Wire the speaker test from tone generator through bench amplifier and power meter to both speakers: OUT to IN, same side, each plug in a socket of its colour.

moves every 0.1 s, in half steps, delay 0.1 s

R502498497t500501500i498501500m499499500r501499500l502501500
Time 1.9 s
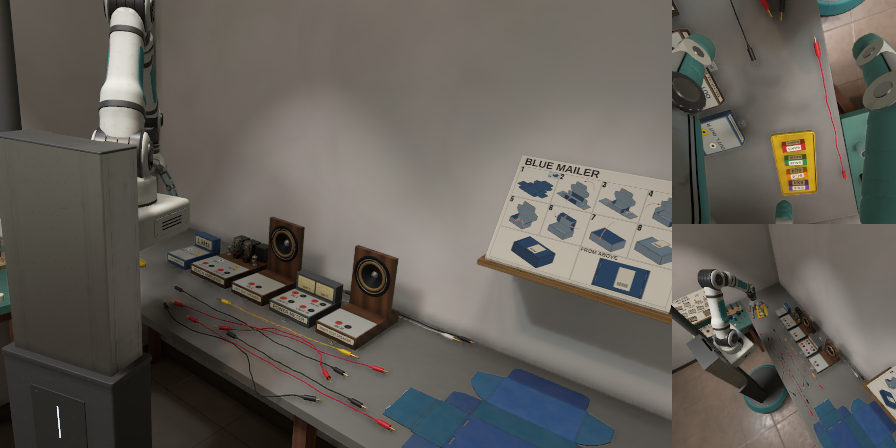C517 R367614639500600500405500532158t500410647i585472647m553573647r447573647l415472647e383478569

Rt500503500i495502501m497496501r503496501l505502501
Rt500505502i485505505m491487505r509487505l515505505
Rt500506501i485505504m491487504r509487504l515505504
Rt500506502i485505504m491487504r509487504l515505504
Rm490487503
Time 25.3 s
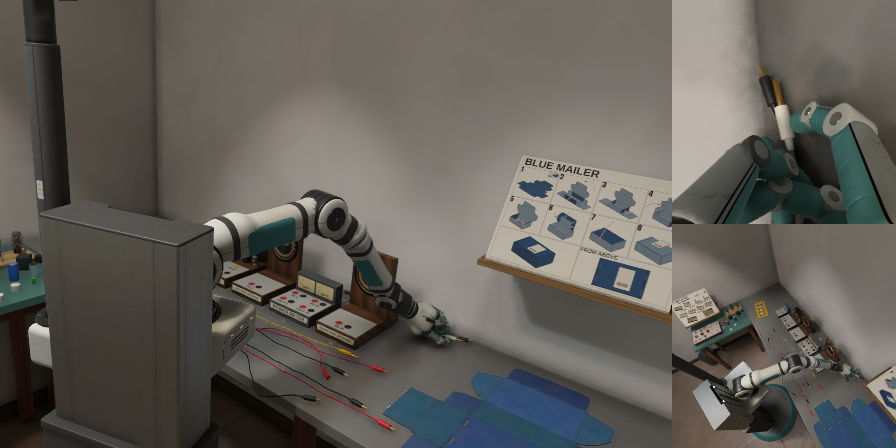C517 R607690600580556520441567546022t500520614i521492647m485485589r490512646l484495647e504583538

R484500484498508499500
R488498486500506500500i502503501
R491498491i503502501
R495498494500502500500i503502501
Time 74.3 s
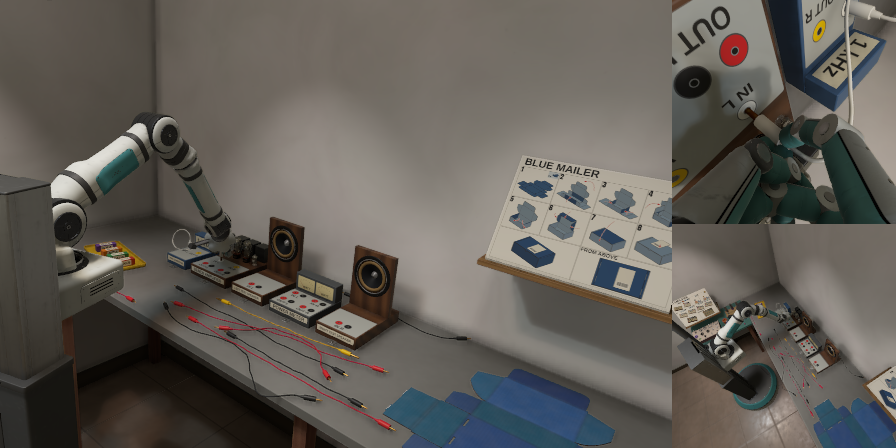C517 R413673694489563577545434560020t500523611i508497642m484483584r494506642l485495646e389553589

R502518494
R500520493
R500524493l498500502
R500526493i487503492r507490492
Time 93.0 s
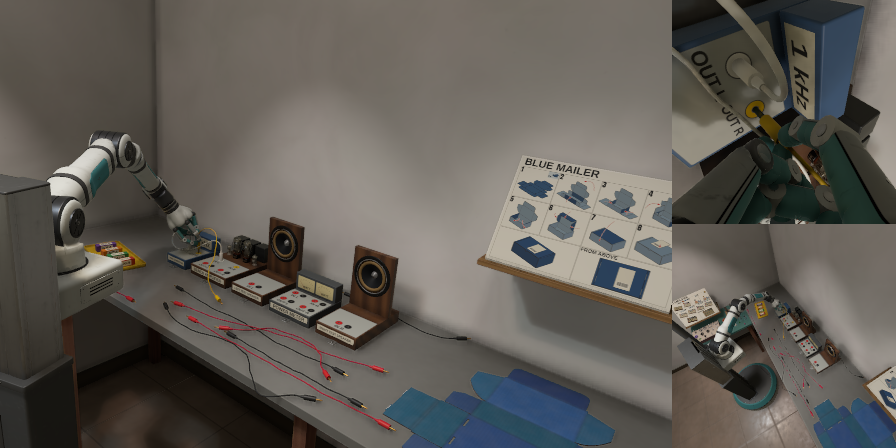C517 R387670709556580521581450470021t500523610i507496643m484482582r493506644l484495647e352570606

hold
R502502497
R501506496
R500510497
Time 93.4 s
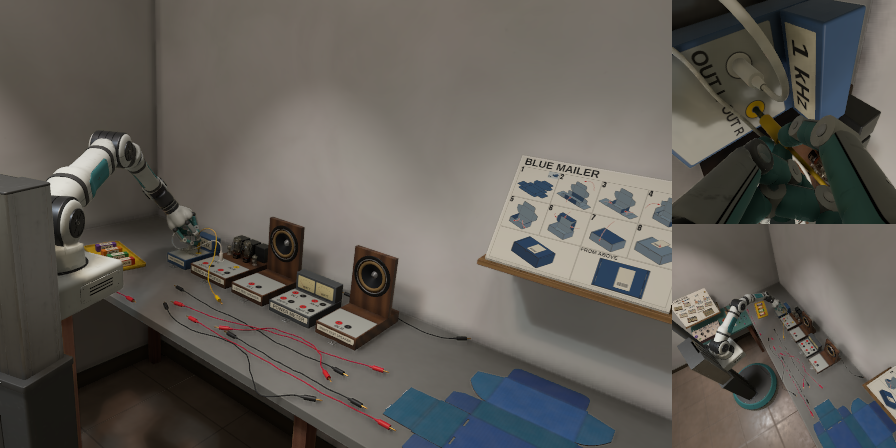C517 R387671709556580521581450470021t500523610i507496643m484482582r494506644l484495647e352570606

R500516497
R498520496
R498518496
R497520493
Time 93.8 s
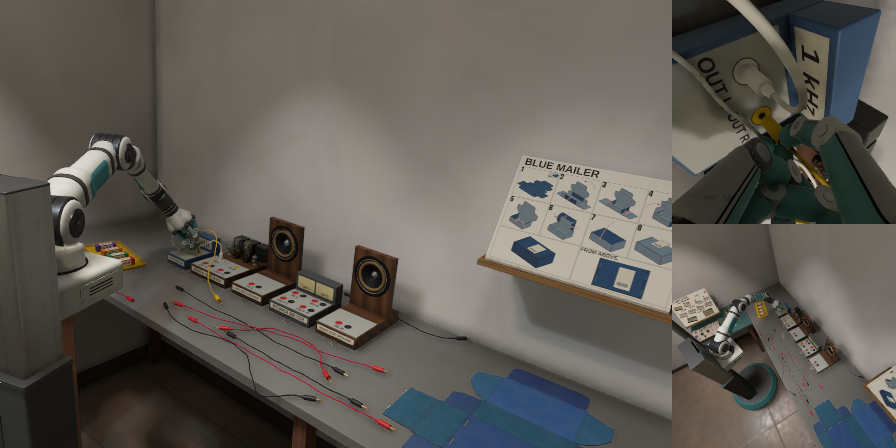C517 R386673709557580522581450470021t500523610i508497643m484482582r494507644l484495647e352572606

R497526493
R496528495
R496522495r507489492
R496524495i488502492
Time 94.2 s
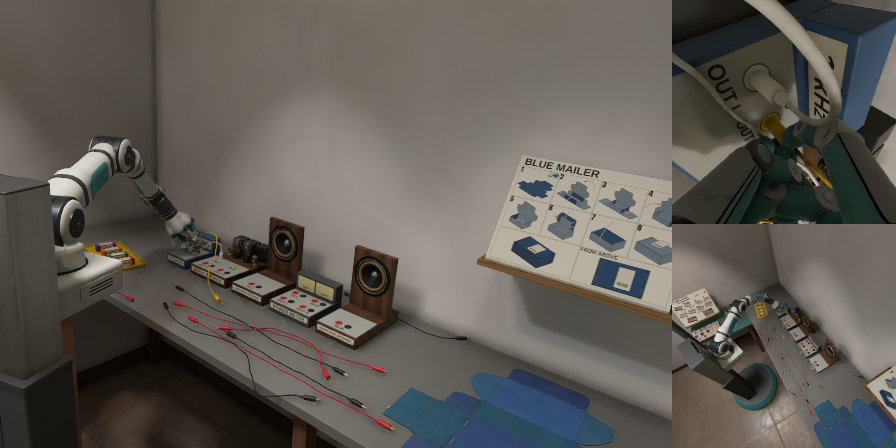C517 R386676708557579522581450469022t500523610i510500644m484482582r496510644l484495647e352574607

R496526495i487502492r506488492
hold
hold
hold
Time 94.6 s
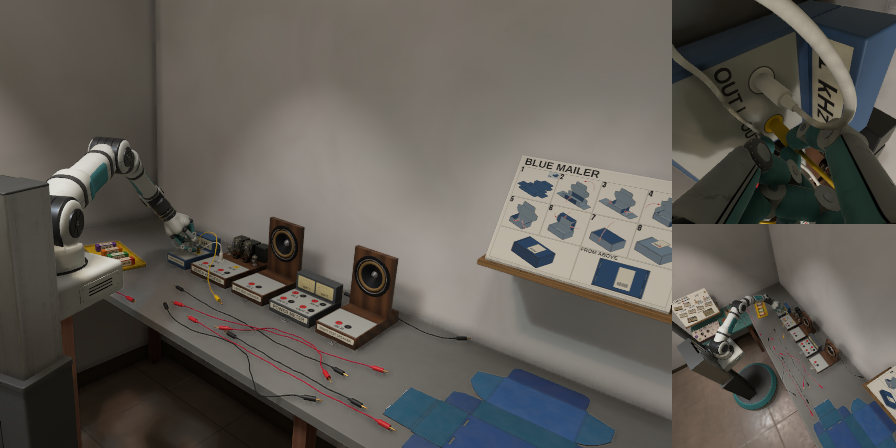C517 R385677708557579522581450469024t500523610i511502644m484482582r498513644l484495647e351575607

R505516496
R507510497
R511502498
R511494498
R508492499
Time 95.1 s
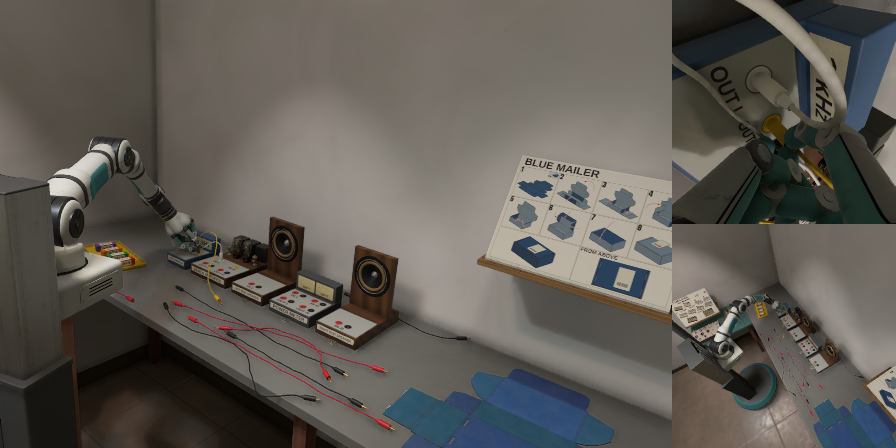C517 R386676708557579522581450469023t500523610i509499643m484482582r496510644l484495647e351575607

R504492498
Ri490506493r509492493
hold
hold
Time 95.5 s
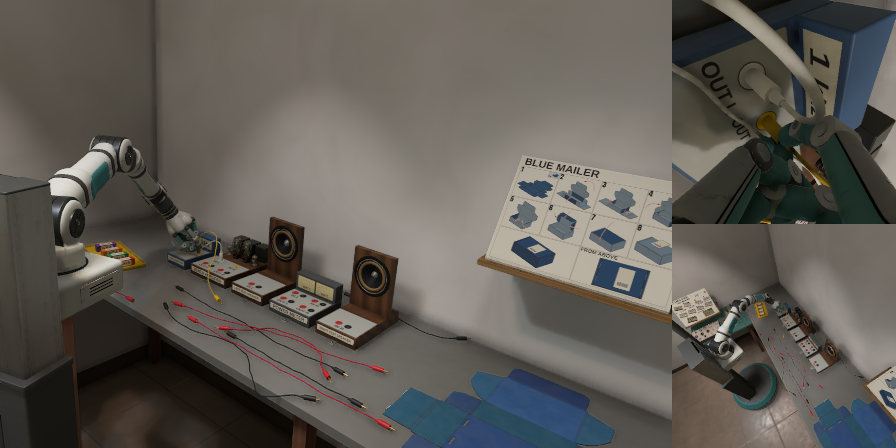C517 R387676709556580521581450470022t500523610i507496643m484482582r494507643l484495647e352574607

hold
Ri506498500r497505500
Rr496505500
R502496497i506498500r496505500
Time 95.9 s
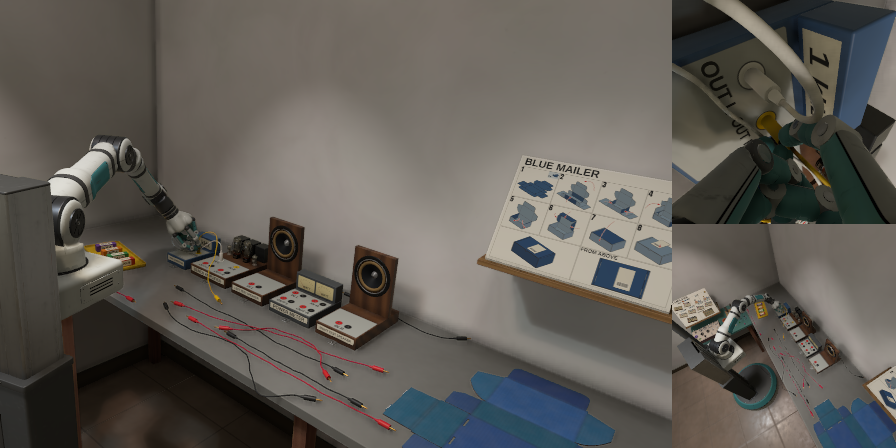C517 R387675709556580521581451470023t500523610i510495643m484482582r492509643l484495647e352573607

Ri507498500r496505500
Ri505499502r498504502
Ri503500503r500502503
Ri499502502r502499502
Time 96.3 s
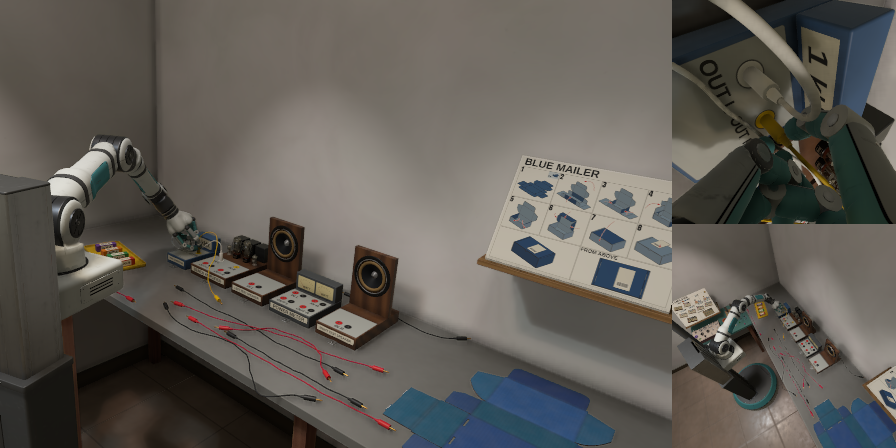C517 R387675708556580521581450470027t500523610i517494645m484482582r489514645l484495647e352573607

Ri498501502r501499502
Ri499501501
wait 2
R493494495
R485488490497498500500
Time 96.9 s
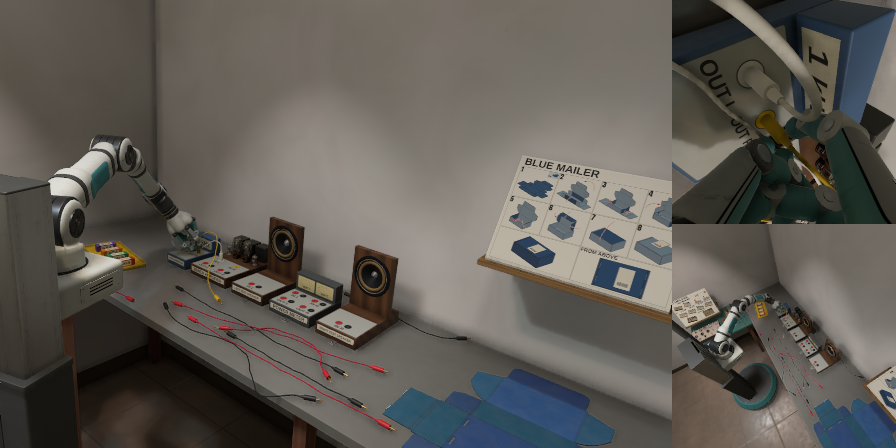C517 R387675708556580521581450470026t500523610i516495646m484482582r490513647l484495647e352573607

R474480479493494500500
R466474468489490502500
R465472460483482503500
R471474455478478504500
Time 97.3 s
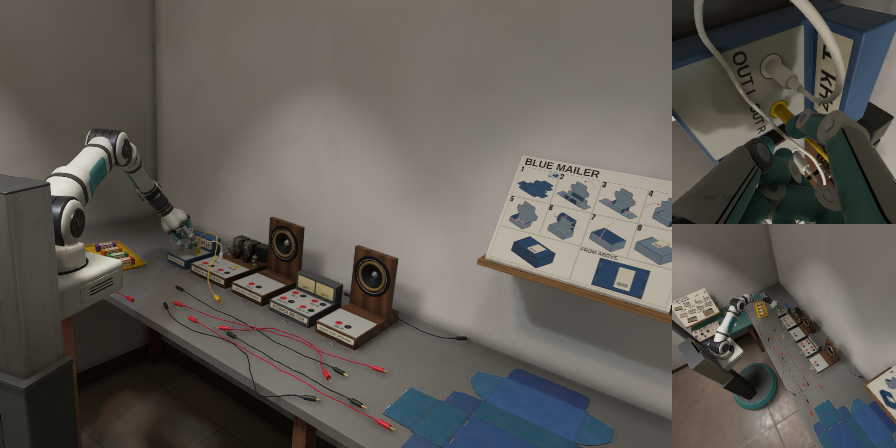C517 R380671704555581520583449478026t500523610i516495646m484482581r490513647l484495647e349564604

R474478450473474503500
R477478449473474503500
R479478450473474503500
R483480451472474505500
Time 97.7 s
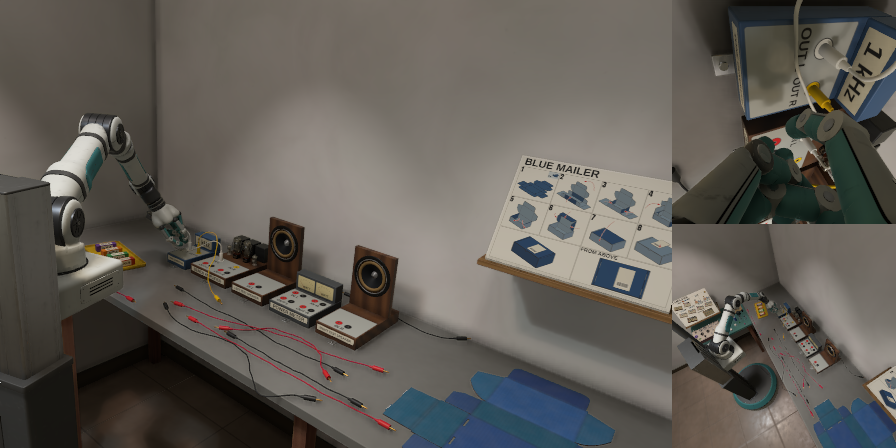C517 R374667693550586514586449504026t500523610i516495646m484482582r490513647l484495647e348555599

R486480451472474505500
R489482453473474503500
R494482454473474503500
R500484456472474505500
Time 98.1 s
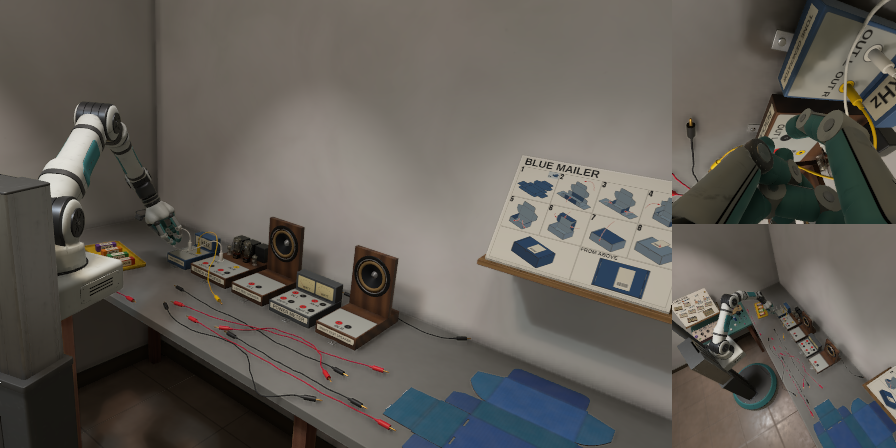C517 R371663683546589506584455531026t500523610i516495646m484482582r490513647l484495647e348548595

R506486457472474505500
R511488457472474502500
R519488460473474503500
R524492460473474503500
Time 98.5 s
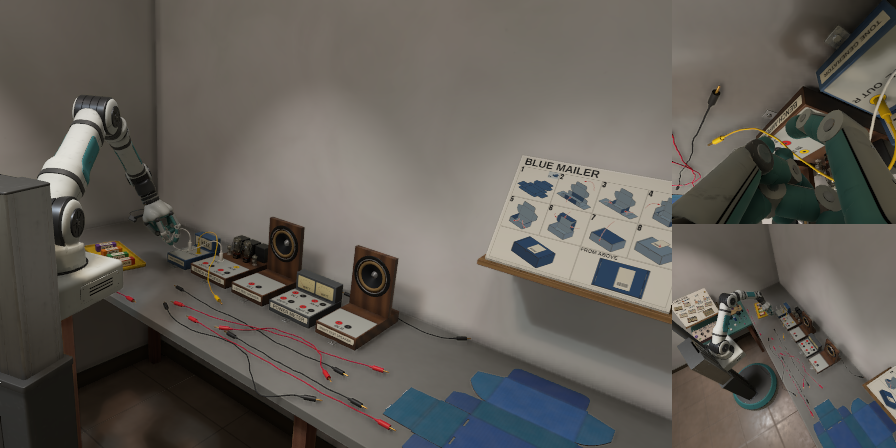C517 R372661674543590496576466556026t500523610i516495646m484482582r490513647l484495647e350544593

R530494462473474503500
R536494464473472503500
R541494463473472503500
R543496464472474502500
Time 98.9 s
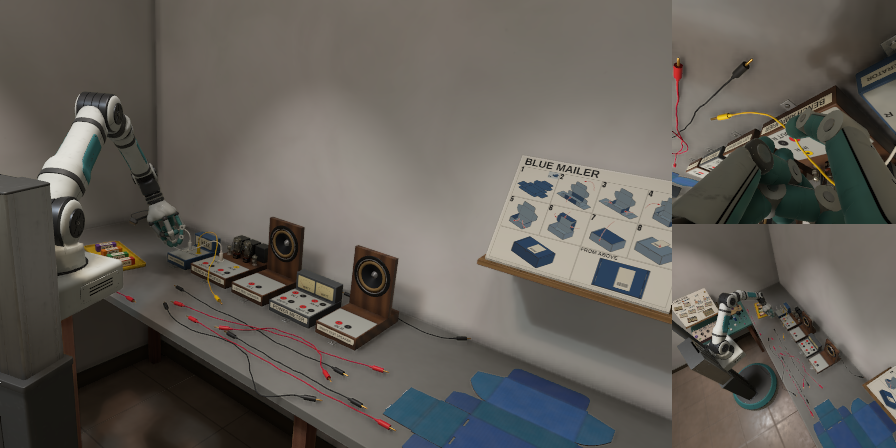C517 R378660667543590488564479574026t500523610i516495646m484482582r490513647l484495647e352543592

R546498467472474502500
R546500467473474503500
R546500467473474503500
R544500465473474503500
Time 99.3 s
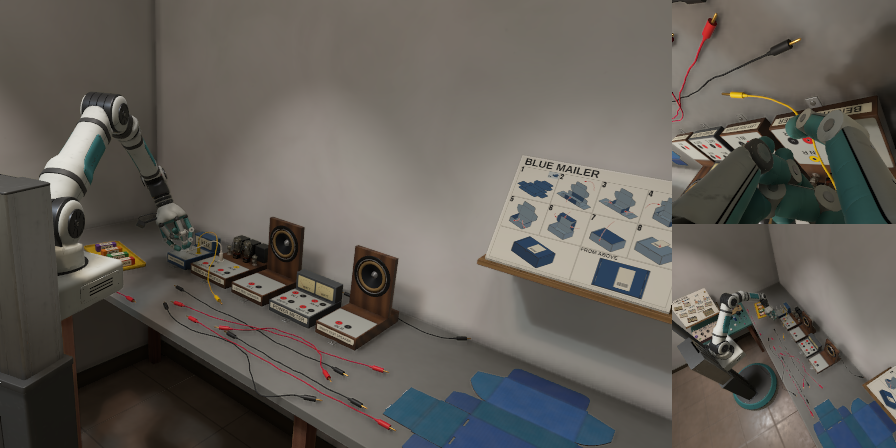C517 R388660659544587479548497588026t500523610i516495646m484482582r490513647l484495647e356543591

R543504467473472503500
R542508469473472503500
R539514474473474503500
R537518475473474503500
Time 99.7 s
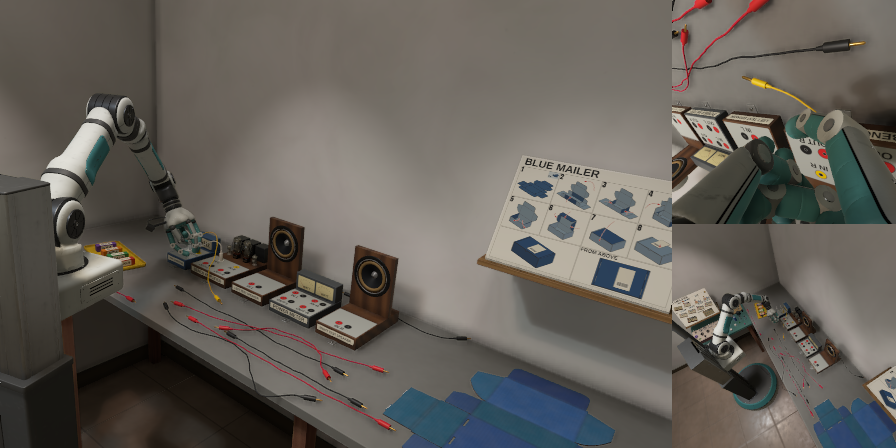C517 R397661652547583471529517594026t500523610i516495646m484482582r490513647l484495647e360544592

R535524476473474503500
R529530477474474501500
R527536480474472501500
R526542481473472503500
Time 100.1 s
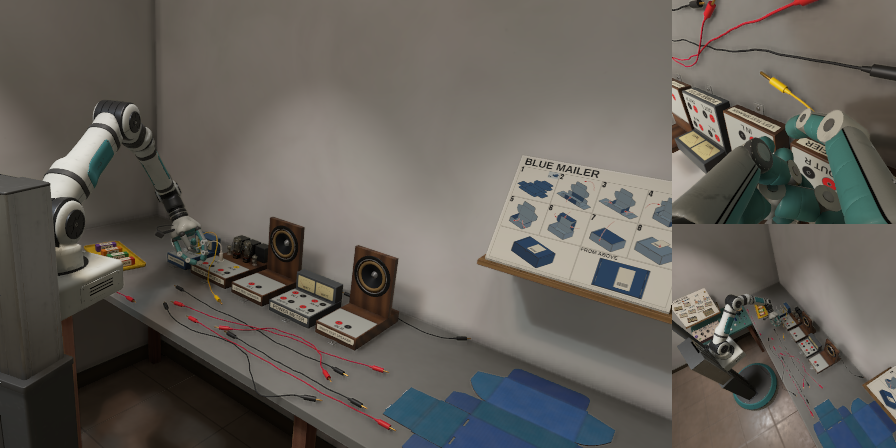C517 R404666647552578464510536593026t500523610i516495646m484482581r490513647l484495647e362548595

R522544484473474503500
R519542487476476503500
R515532489484482501500
R509520491490488500500
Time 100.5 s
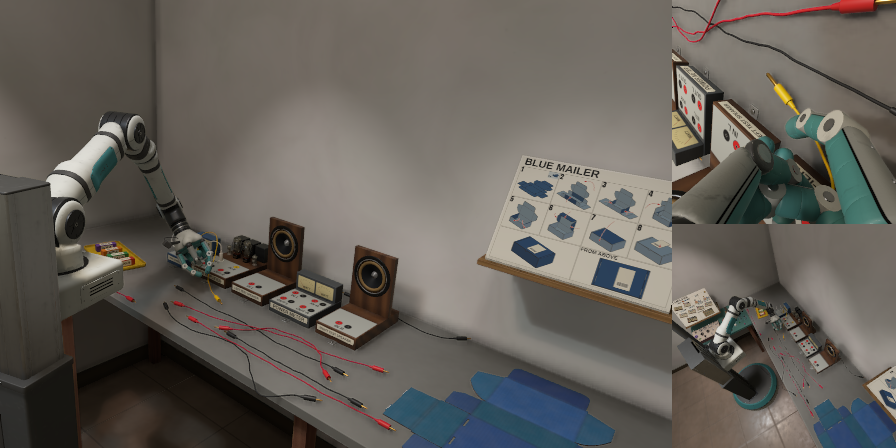C517 R409675644558571460491554584026t500523610i516495646m484482582r490513647l484495647e364557599

R505508493
hold
R501498498
hold
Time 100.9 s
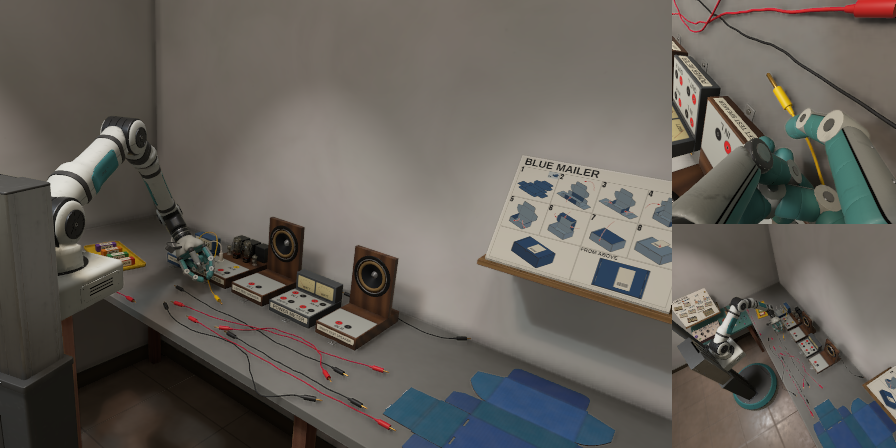C517 R410678643560570460487558581026t500523610i516495646m484482582r490513647l484495647e364559601

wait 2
R507506493497500498500
R518516488495500494500
R528528481491500489500
R535536476490498486500
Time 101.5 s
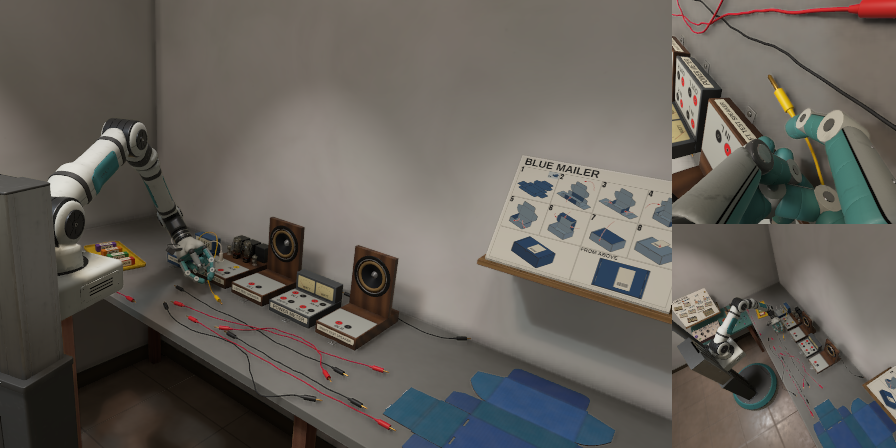C517 R413681642562566458489560579026t500523610i516495646m484482582r490513647l484495647e365563602

R533538477490498486500
R527536483493498490500
R518532488495500494500
R510524493498500496500
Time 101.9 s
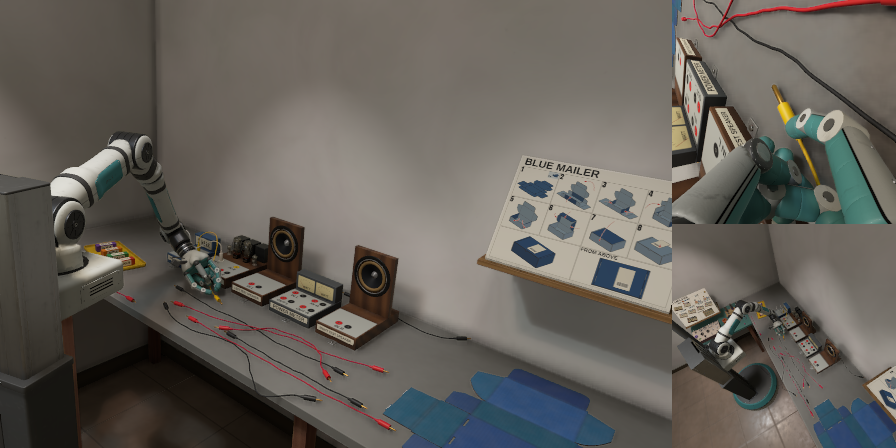C517 R419689638568558454493567574026t500523610i516495646m484482582r490513647l484495647e367573605

R505516493
R502510497
Ri501502501r502503501
Ri504504502r503506501
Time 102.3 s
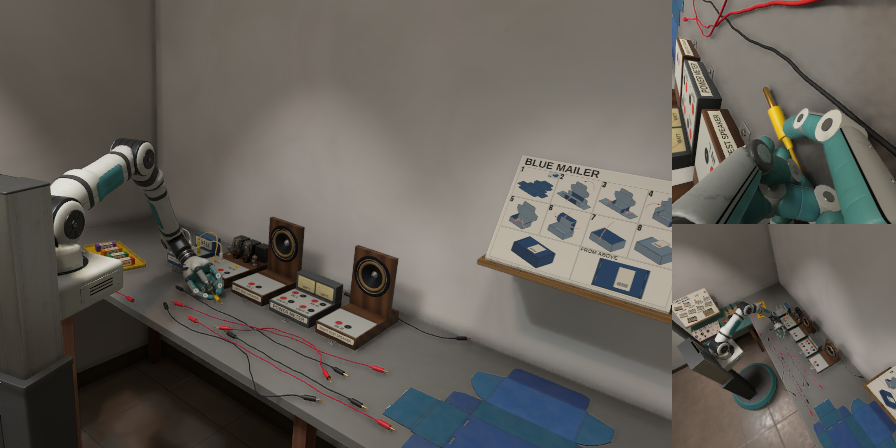C517 R420692637569556454495567574026t500523610i513493646m484482582r489510646l484495647e367575606

R501504496i506507503r505509502
Ri508509503r505511503
Ri510508503r504512503
Ri511508503r504513504
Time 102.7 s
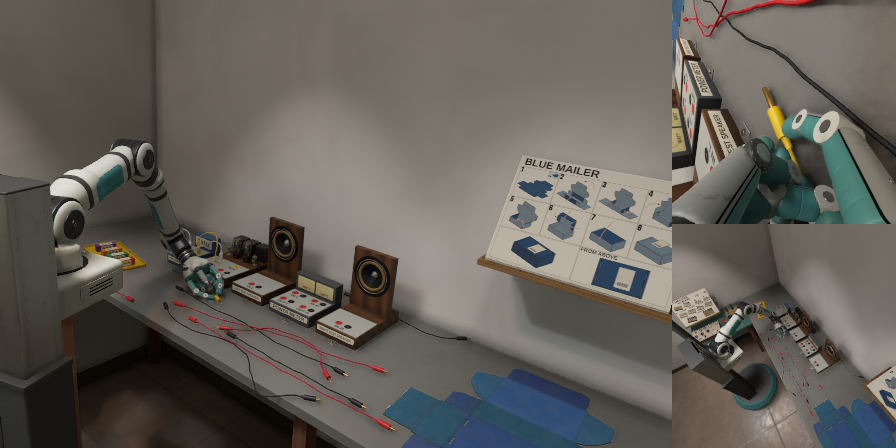C517 R420691637569556454495567574026t500523610i513494646m484482581r489511646l484495647e367575606

hold
R502508497
R503508495
hold
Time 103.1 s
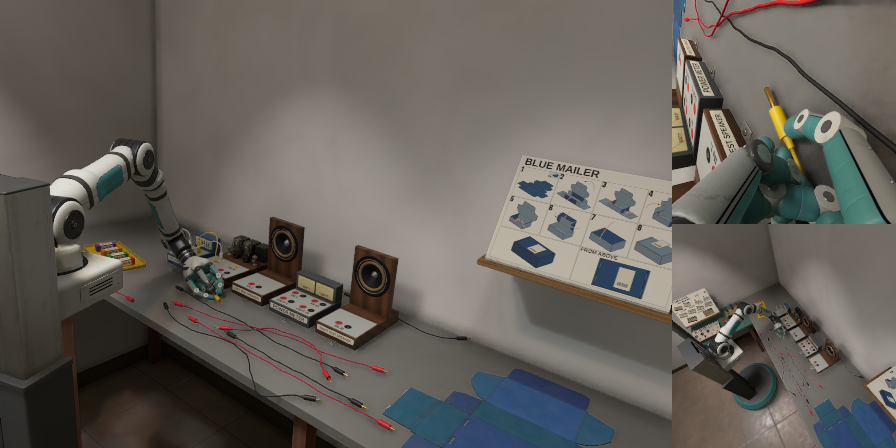C517 R420691637569556454495567574025t500523610i515495647m484482582r491512647l484495647e367575606

hold
Ri493503499r505494499
Ri487505492r508489492
hold
Ri495504496r505496495
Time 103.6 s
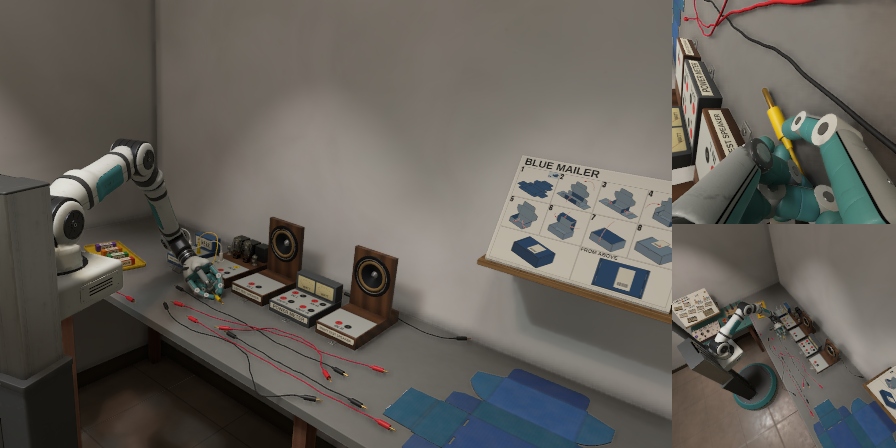C517 R420692637569556454495567574022t500523610i510495646m484482581r493507646l484495647e367575606

Rr506498497
hold
Rr506497497
hold
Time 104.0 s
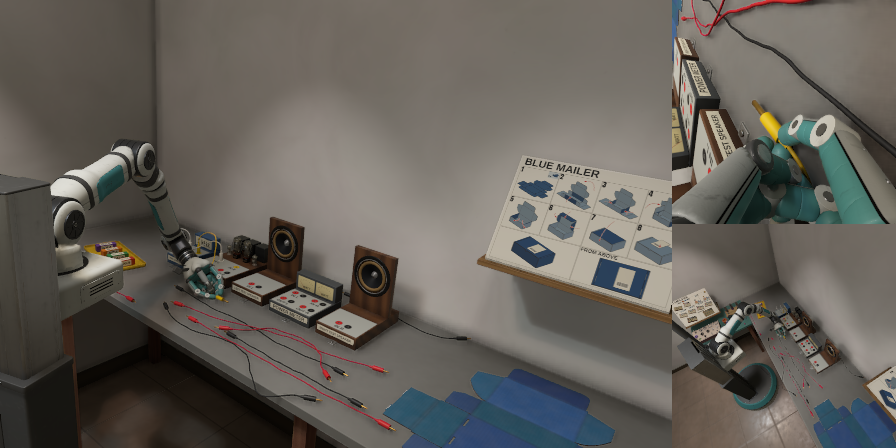C517 R421692637569556454494567574022t500523610i508495644m484482582r493506644l484495647e367575606

hold
Ri488507491r510491491
hold
hold
Ri489507492
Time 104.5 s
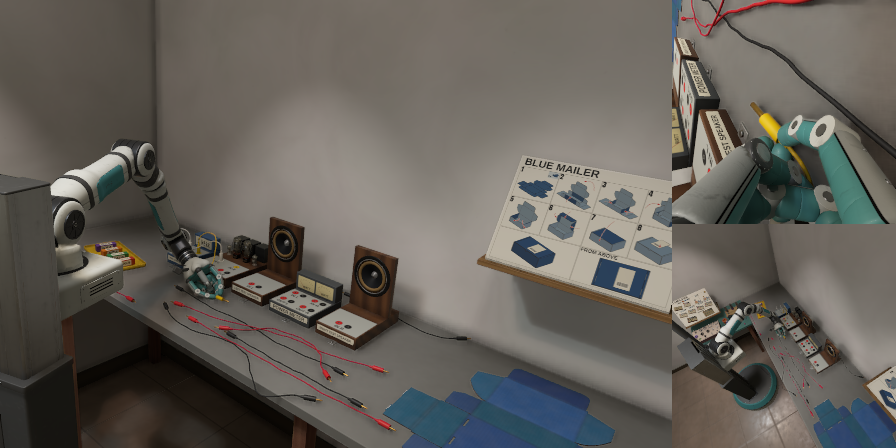C517 R421692637569557454494567574021t500523610i507495643m484482581r494505643l484495647e367575606

Rr509492492
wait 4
R501490498502500501500
R501480498
R501460498505504503500
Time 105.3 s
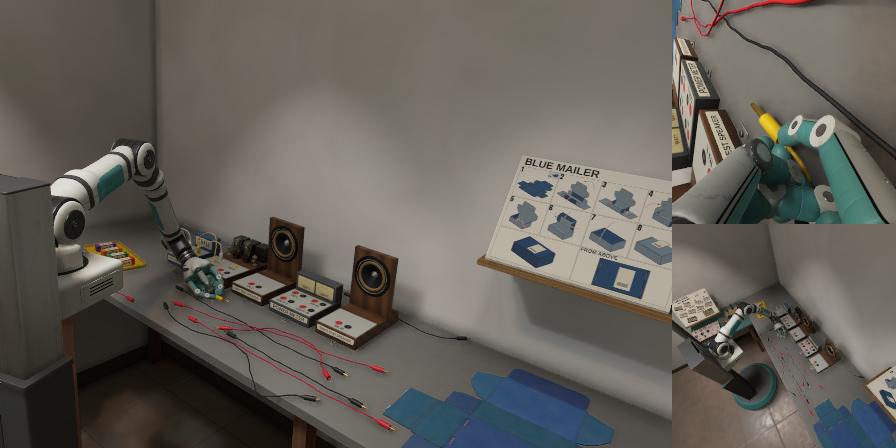C517 R421692637568557454494567574021t500523610i507495643m484482581r494505643l484495647e367574606

R501446498509508509500
R500436500513510517500
R500436500516512522500
R502438501519514526500
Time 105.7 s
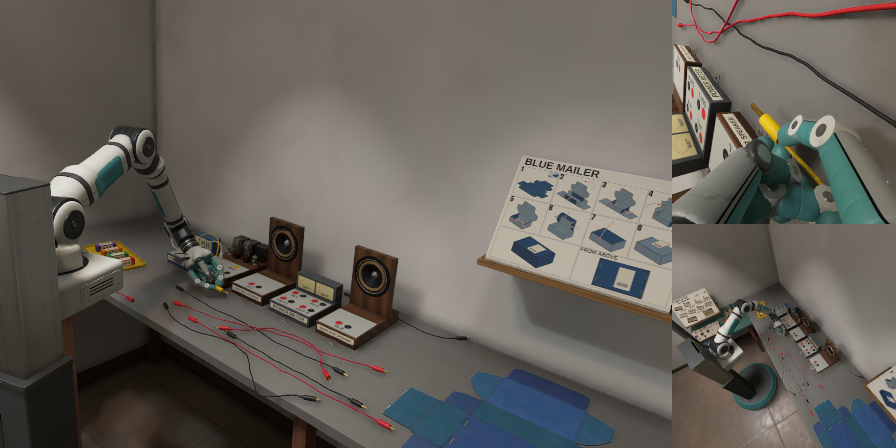C517 R420682637562564455493562578021t500523610i507495643m484482582r494505643l484495647e369563602

R500442503520516527500
R502444504522516528500
R503448507523514526500
R505452511524514525500
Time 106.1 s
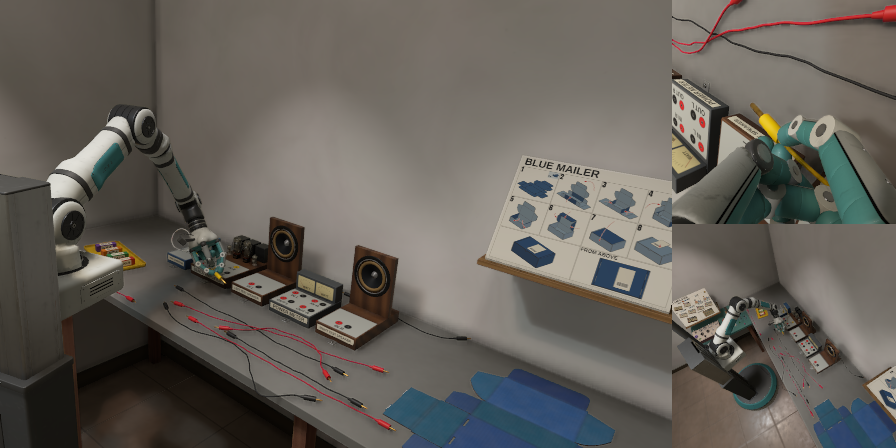C517 R420668639541583462492545589021t500523610i507495643m484482581r494505643l484495647e374545590

R505456513524514525500
R507460517526512526500
R511462523527510524500
R513466527528510523500
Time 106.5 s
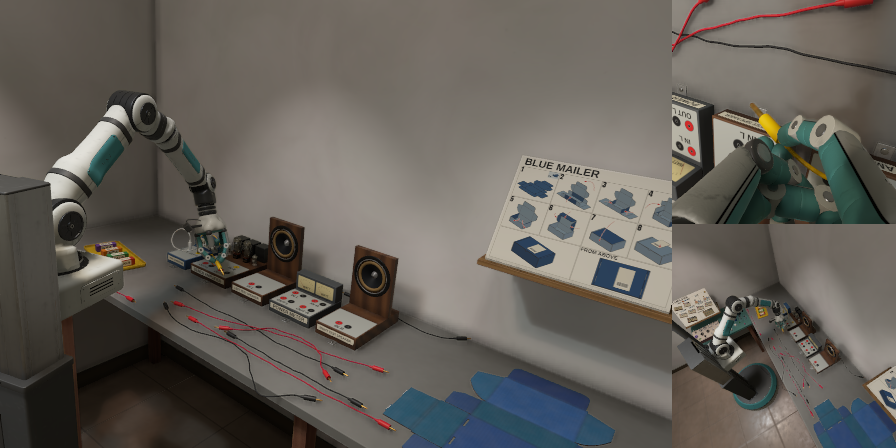C517 R420661642524593473494529596021t500523610i507495643m484482582r494505643l484495647e377539584

R512468531529512521500
R514472535530512519500
R518476540530510519500
R519478543530510519500
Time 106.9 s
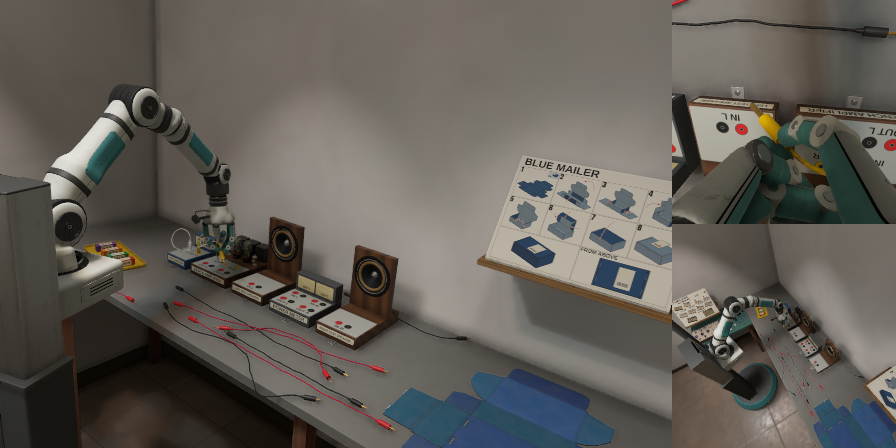C517 R423654651506600496500504600021t500523610i507495643m484482582r494505643l484495647e382535577

R519478546533510519500
R520480548534510517500
R520480551534510514500
R519482553532510513500
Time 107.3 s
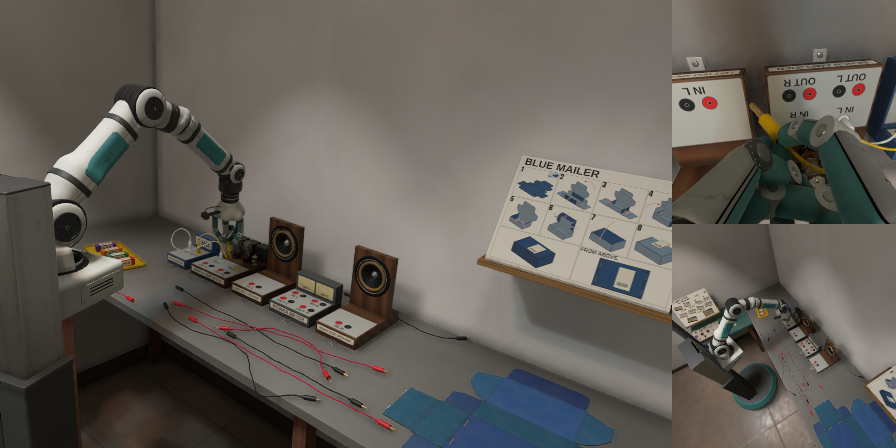C517 R426650661494598517507484598021t500523610i507495643m484482581r494505643l484495647e385535576

R519486553534512514500
R515498548534512514500
R511512543532514513500
R507534532530516514500
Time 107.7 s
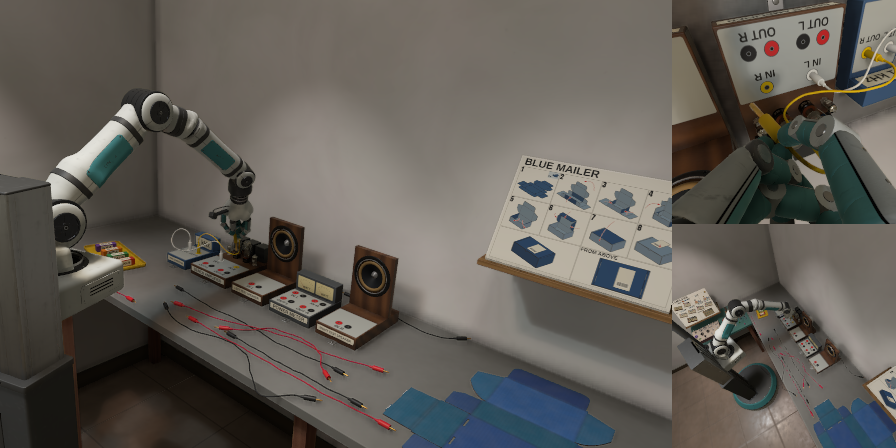C517 R430648675486589544519459589021t500523610i507495643m484482582r494505643l484495647e390538576

R502552521525516513500
R497560510521516512500
R494560505516514512500
R494548501511512508500
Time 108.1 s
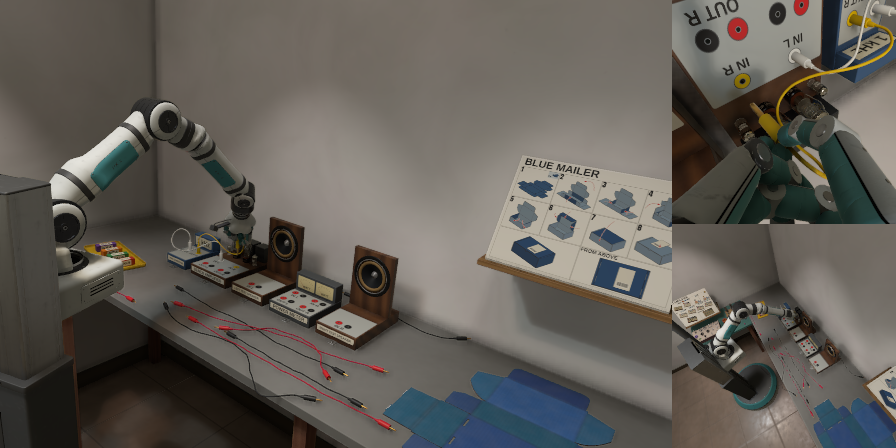C517 R430659680484579560534448578021t500523610i507495643m484482581r494505643l484495647e395545579

R497530500508508506500
R497512500
hold
hold
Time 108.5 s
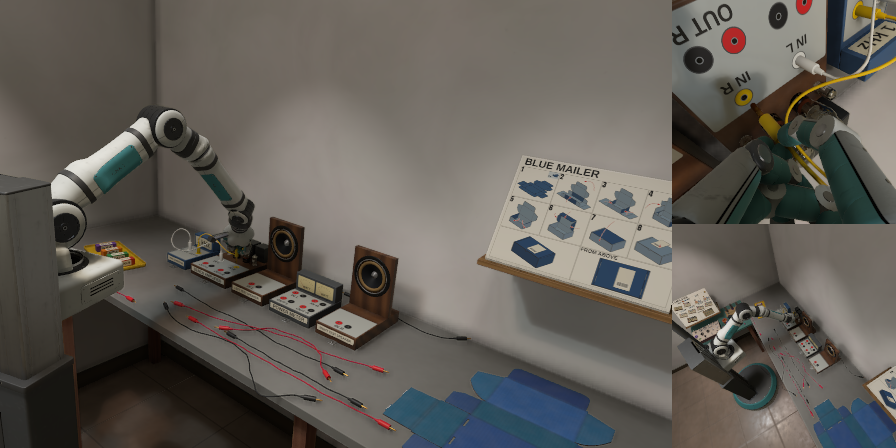C517 R430665681484575564539445574021t500523610i507495643m484482582r494505643l484495647e396547580

R500498497
hold
hold
R498498499
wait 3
R497508498494500498500
